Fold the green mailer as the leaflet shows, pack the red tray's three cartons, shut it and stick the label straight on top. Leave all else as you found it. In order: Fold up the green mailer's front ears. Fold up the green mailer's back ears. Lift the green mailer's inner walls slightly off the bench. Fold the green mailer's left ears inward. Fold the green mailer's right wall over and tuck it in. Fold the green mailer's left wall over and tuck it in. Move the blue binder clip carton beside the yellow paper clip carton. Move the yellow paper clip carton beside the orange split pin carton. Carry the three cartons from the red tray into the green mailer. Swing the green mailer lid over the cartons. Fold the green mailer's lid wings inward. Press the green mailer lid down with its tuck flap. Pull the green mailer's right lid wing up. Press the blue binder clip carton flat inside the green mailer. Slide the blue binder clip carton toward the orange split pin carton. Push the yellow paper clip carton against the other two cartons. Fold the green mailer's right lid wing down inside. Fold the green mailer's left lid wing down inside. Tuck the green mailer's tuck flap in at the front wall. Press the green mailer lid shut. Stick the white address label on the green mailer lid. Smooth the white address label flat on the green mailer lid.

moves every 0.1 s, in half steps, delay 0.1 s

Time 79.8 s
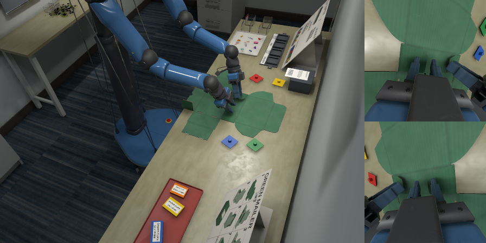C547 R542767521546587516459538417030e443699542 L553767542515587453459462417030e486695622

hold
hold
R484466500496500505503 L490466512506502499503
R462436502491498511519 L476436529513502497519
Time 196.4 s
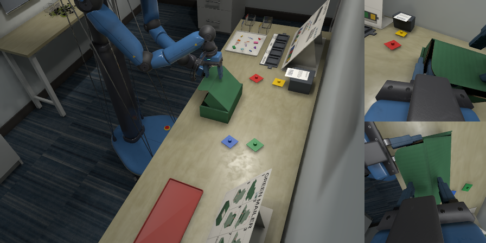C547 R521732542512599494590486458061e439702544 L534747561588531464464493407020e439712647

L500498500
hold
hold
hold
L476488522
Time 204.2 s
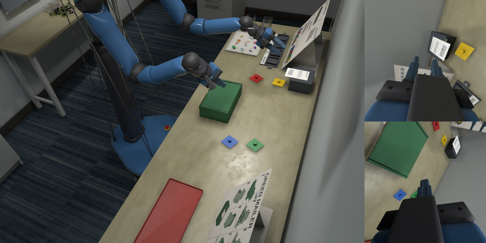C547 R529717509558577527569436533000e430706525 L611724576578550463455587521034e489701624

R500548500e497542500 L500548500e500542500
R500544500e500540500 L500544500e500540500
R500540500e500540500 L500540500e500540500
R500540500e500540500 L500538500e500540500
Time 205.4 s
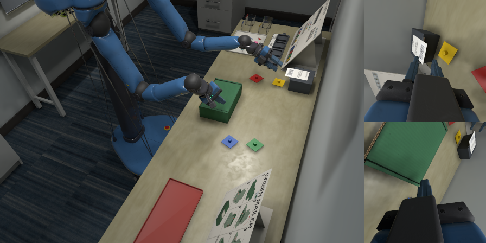C547 R529742509558577527569436533000e431732525 L611750576578550463455586521034e489727624

hold
hold
L518522491500500500503
L537538484500502500500
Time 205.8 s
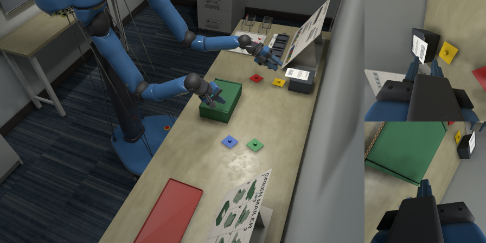C547 R529742509558577527569436533000e431731525 L611749576578550463455587521034e489726624

R500502500 L542532480
L540518484
L535508483
L530500486500500500472
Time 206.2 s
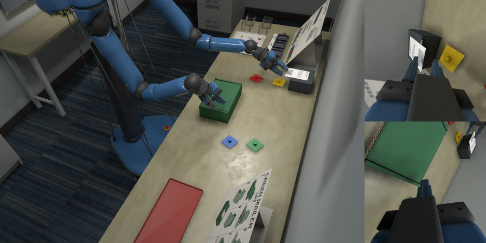C547 R529742509558577527569436533000e431732525 L621756572578550463455587522037e500718620

L518492491
L504490498
L500494500
hold
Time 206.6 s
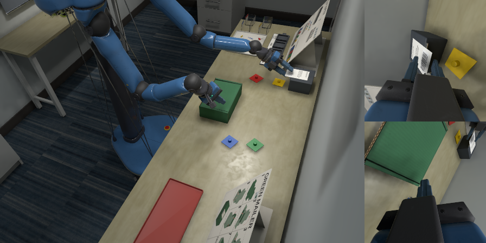C547 R529742509558577527569436533000e430732525 L624755570578550463455587522037e503715619

hold
L503496500500500500491
L503500500500500500500
L496520502
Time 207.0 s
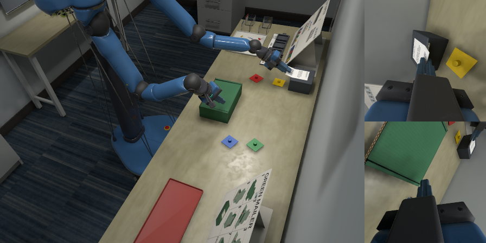C547 R529742509558576527569436533000e430731525 L624752570579549462456587521000e503715618

hold
hold
hold
L477504512
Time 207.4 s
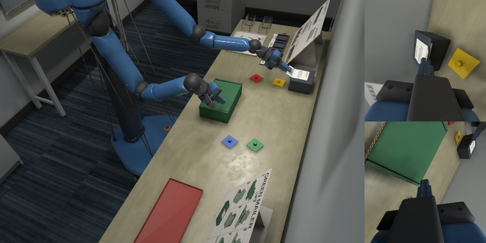C547 R529742509558577527569436533000e431731525 L624753570579548462457588520000e503715619

L452488523
L435462529503500505500
L426440527
L419444503498498499500
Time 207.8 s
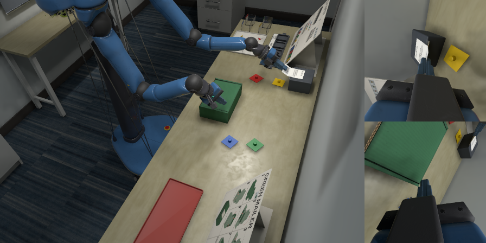C547 R530742508558577527569436533000e431732525 L615747574578550463455587522000e491725623

L410470477498496496500
L404488459496496492500
L397494451495498491500
L390494451495498488500
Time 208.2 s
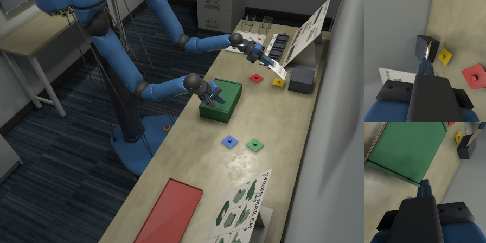C547 R529742509558577527569436533000e430732525 L594741569581546464458589519000e474734624

L387490451495498488500
L389490452496500489500
L391492453495502491500
L391494453495502491500
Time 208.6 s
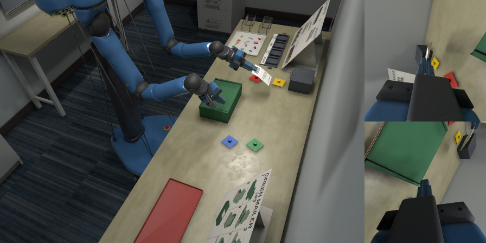C547 R529742509558577527569436533000e431731525 L573739559585538464465592516000e461738627

L392496452495502491500
L389498452495502491500
L391500453496502492500
L391502453496502492500
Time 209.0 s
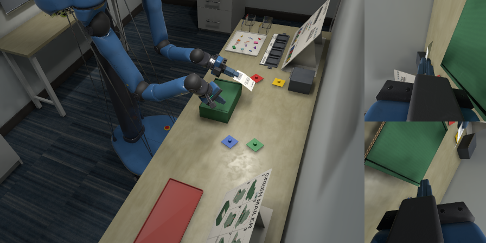C547 R529742509558577527569436533000e431732525 L549738549587531461472595512000e449740632

L391506453496502492500
L396512456498500493500
L410514459497500495500
L441510471
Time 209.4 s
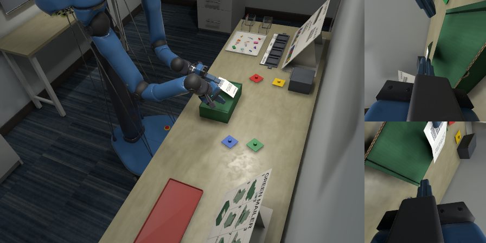C547 R529742509558577527569436533000e431732525 L525740539588524460478597510000e445740636

L473506488
L493504496
hold
hold
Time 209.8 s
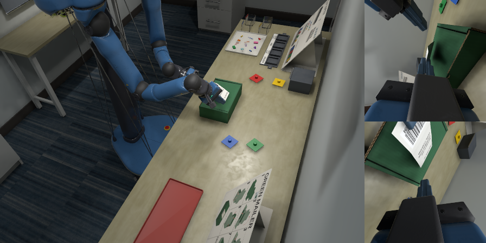C547 R529742509558577527569436533000e431732525 L516741535589523460479597509000e445740635

hold
R511508530499500504500 L516504493500500497500
R523516560497498510500 L530510486
R528520570494498511500 L518526494
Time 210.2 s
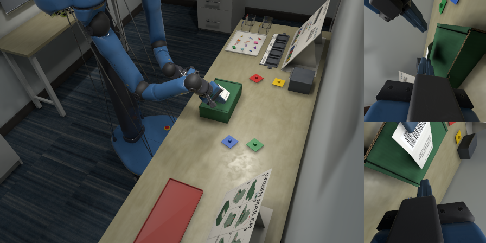C547 R531743513556578527571438533000e432731527 L519742534589522460480598509000e446740633

R524524564495500509500 L497540503498500499500
R518530551498500506500 L486544507
R512534536 L485538506500500500510
R506532518 L490520502500500500508
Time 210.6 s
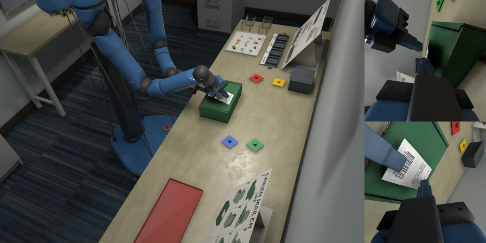C547 R535748525551582525574443535000e434731531 L519749534589521460481598508000e445740635

R501528506 L497504500500500500512
R500518500 L500496500
R500510500 L500494500
R500510500
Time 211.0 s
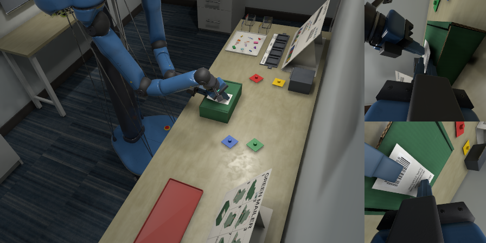C547 R536754527552582525574442535000e433732533 L518751534589521460481598508012e445740635

hold
hold
hold
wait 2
L490498515
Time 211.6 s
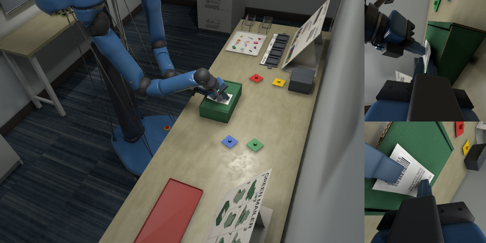C547 R536754527552582525573442535000e433732533 L517751534589521460481598508012e445740635

R500510500 L480498533500500500506
L483496548
L491492558500500500513
L501490571
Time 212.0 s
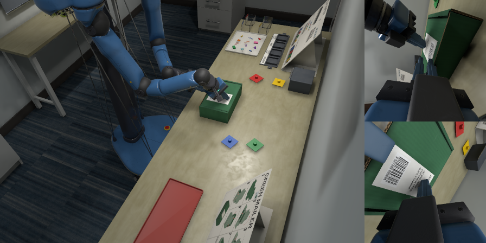C547 R536754527552581525573442535000e433732533 L514750543589521460481598509012e443740642

R500508500 L507486579500500500519
R493498502 L512484570502500504500
R484488507 L517482555504500508506
R467490514 L514480548505500509500
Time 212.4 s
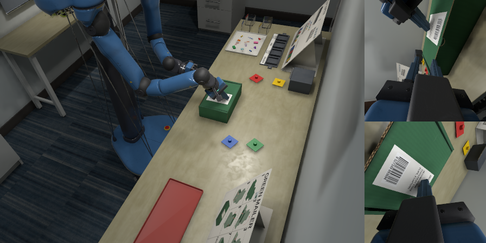C547 R535753528552582525574443535000e432732533 L515747558588524459478597510037e438738657

R456500518 L512480549505500509507
R469512513 L512480549505498509500
R488518505 L513480550505498509506
R499514502 L516482550505500509500
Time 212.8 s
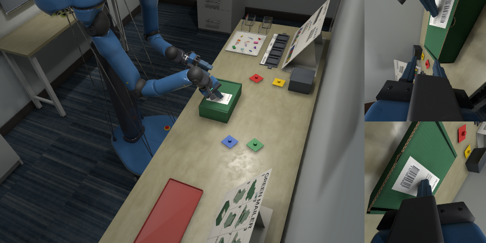C547 R528754531552582525574442535000e426735535 L519742571586533461470594514050e431736663

R499508502 L514484546505500509500
R492498504 L508490528
R482488509
R466490516
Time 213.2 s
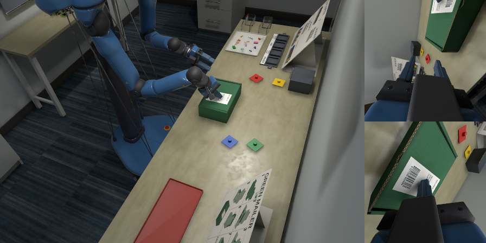C547 R526753532552582525574443535000e424735535 L521740577584537462466593516050e427735664

R454500521
R466512516
R486518507
R497514503
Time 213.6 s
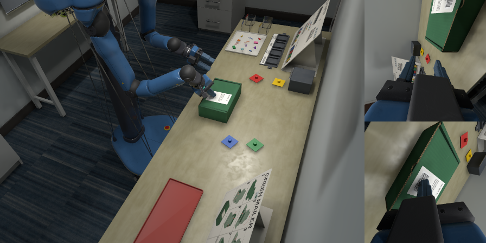C547 R520754535552582525574442535000e418737537 L520739577585537462466593516050e427735664

R499510502
hold
hold
R495484496502500501510
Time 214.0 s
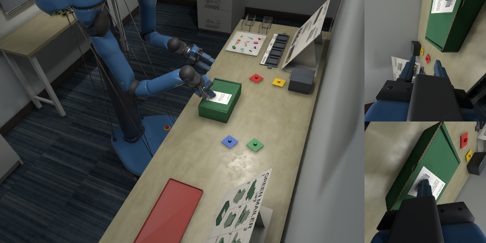C547 R520754535553581525573442535000e417737537 L520740577585537462466593516050e427735664

R490458487502500501526
R473448457502500494500
R453456428506500489540
R442460416507498488540
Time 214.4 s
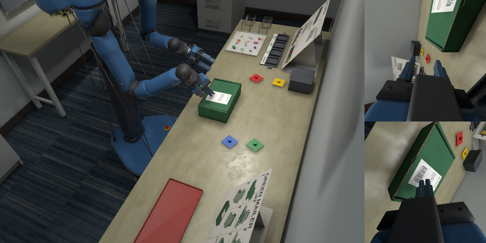C547 R515746528554580526572440534011e417737536 L521740577584537462466593516050e427735664

R442460413506500487532
R446462418505500488500
R453466428505500488500
R471478453504500493500
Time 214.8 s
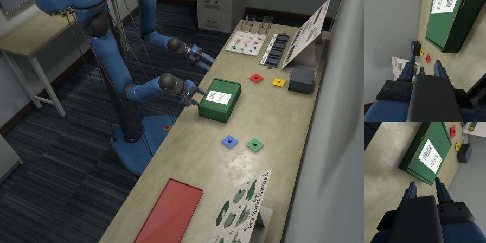C547 R503738510562573530565431532050e412738532 L520740577585537462466593516050e427735664

R487490479
hold
hold
R500500500
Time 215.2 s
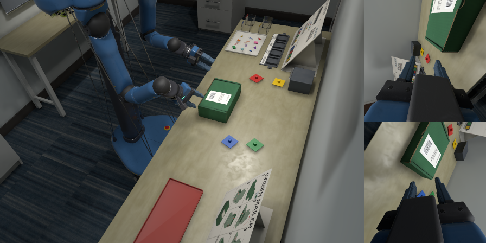C547 R500735505563571531564429531050e411738530 L520740577585537462466593516050e427735664

hold
hold
hold
hold
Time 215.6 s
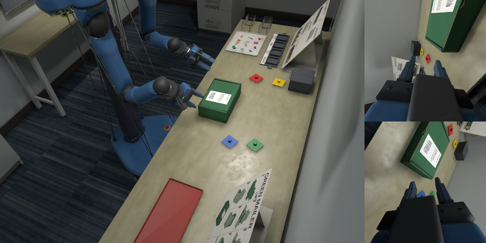C547 R500735505563571531564430531050e412738530 L520740577585537462466593516050e427735664

hold
hold
hold
hold
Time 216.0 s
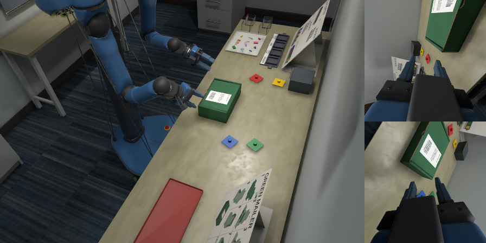C547 R500735505563571531564430531050e412738530 L520740577585537462466593516050e427735664

done
